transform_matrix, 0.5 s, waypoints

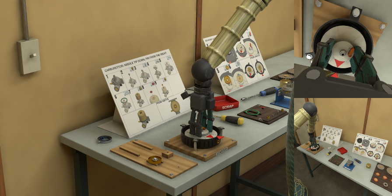R 617 -156 69, 0 0 -100, -8 -100 0, 54. Camera -315 1297 809, 60 -73 -34, -77 -63 -1
matrix: 0.997 -0.083 0.004 0.617 -0.083 -0.997 0.001 -0.156 0.003 -0.001 -1.000 0.069; gripper: 0.054

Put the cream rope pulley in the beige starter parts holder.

matrix: 0.997 -0.083 0.005 0.626 -0.083 -0.997 0.000 -0.145 0.005 0.000 -1.000 0.127; gripper: 0.044
